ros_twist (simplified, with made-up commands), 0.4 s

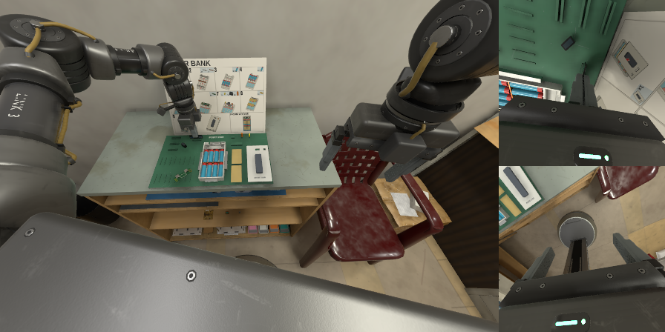R 337 -146 1171, 0 0 -100, 0 -100 0, 110. L 586 353 929, 0 0 -100, 97 25 0, 1. Base. Camera 121 15 1430, 57 12 -81, 21 -98 0

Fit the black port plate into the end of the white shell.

right_twist: {linear: {x: 0.000, y: 0.000, z: 0.000}, angular: {x: 0.00, y: 0.00, z: 0.00}}
right_gripper: {position: 0.110}
left_twist: {linear: {x: -0.025, y: -0.121, z: 0.027}, angular: {x: 0.00, y: 0.00, z: 0.00}}
left_gripper: {position: 0.000}
cmd_vel: {linear: {x: 0.000, y: 0.000}, angular: {z: 0.000}}
